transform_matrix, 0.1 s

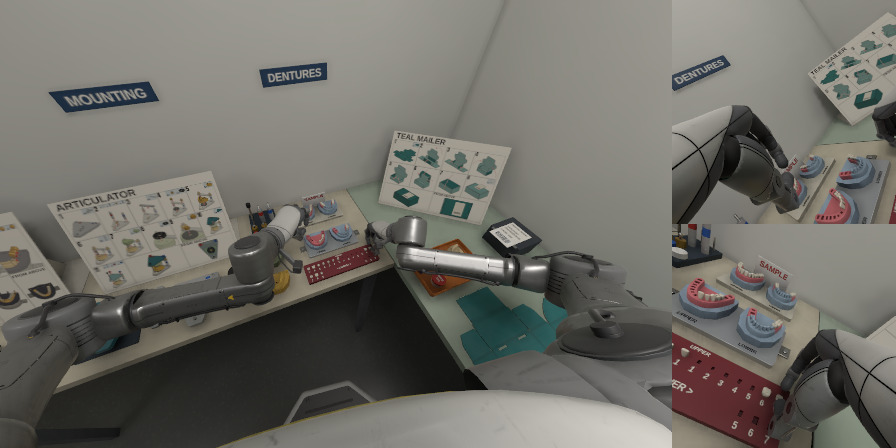R 572 -243 862, 0 14 -99, 99 11 2, 4, tips 17 36 122, 18 66 124, 7 47 79, -10 44 71. L 574 -20 1024, 45 -26 -86, -74 44 -52, 0, tips 18 -39 122, 19 -63 124, 7 -47 80, -11 -43 71. Base. Head -12 48. Camera 132 -18 1526, 65 -14 -75, -21 -98 0
right matrix: -0.109 0.994 0.002 0.572 0.984 0.107 0.141 -0.243 0.140 0.018 -0.990 0.862; gripper: 0.004; thumb: 0.017 0.036 0.122; index: 0.018 0.066 0.124; middle: 0.007 0.047 0.079; ring: -0.010 0.044 0.071
left matrix: -0.509 -0.736 0.448 0.574 -0.861 0.436 -0.262 -0.020 -0.002 -0.519 -0.855 1.024; gripper: 0.000; thumb: 0.018 -0.039 0.122; index: 0.019 -0.063 0.124; middle: 0.007 -0.047 0.080; ring: -0.011 -0.043 0.071
base: 0.000 0.000 0.000
head: -0.216 0.843

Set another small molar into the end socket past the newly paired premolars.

right matrix: -0.109 0.994 0.003 0.572 0.984 0.108 0.141 -0.244 0.139 0.018 -0.990 0.854; index: 0.018 0.065 0.124
left matrix: -0.508 -0.736 0.448 0.575 -0.861 0.436 -0.262 -0.020 -0.003 -0.519 -0.855 1.023; thumb: 0.017 -0.039 0.123; index: 0.018 -0.062 0.124; ring: -0.011 -0.044 0.072
